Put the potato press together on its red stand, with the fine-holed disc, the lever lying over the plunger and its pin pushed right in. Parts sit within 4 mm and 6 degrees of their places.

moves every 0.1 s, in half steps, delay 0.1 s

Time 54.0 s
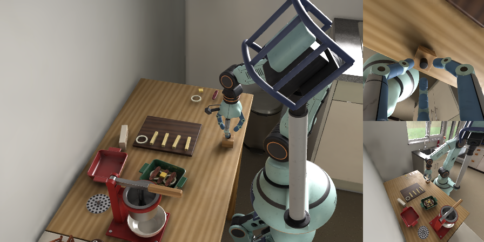C540 R541763545500600500528500596038t500473646i524514647m476514646e598655498

R500522500t500505500i496498500
Rt500505500i496498500m504498500
Rt500505500i496497500m504498500
Rt500505500i496497500m504498500
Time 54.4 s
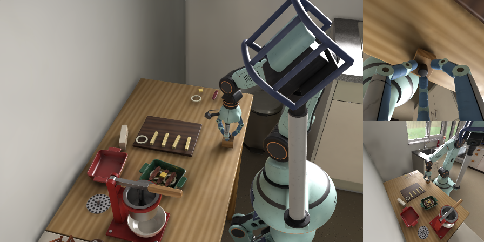C540 R541767545500600500528500596029t500479646i520512647m479512646e597655500

Rt500505500i496497500m504498500
Rt500505500i495498500m504498500
Rt500505500i495498500m504498500
Rt500503500i495498500m504497500
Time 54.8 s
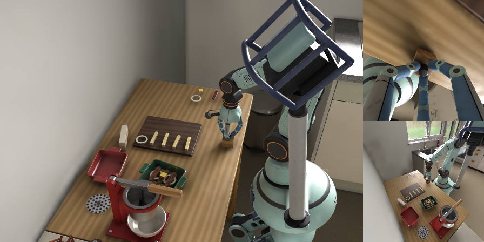C540 R541767545500600500528500596018t500485647i515508647m484510646e597655499

Rt500501500i499499500m500499500
Rt500507496i492495495m508495495
Rt500513492i484490489m516490490
Rt500518490i479488485m521488486
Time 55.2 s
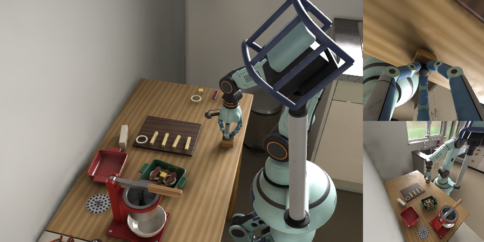C540 R541766545500600500528500596014t500486647i513508647m485509647e597655499

Rt500517491i480488487
hold
hold
R500484500t500516491i480489487
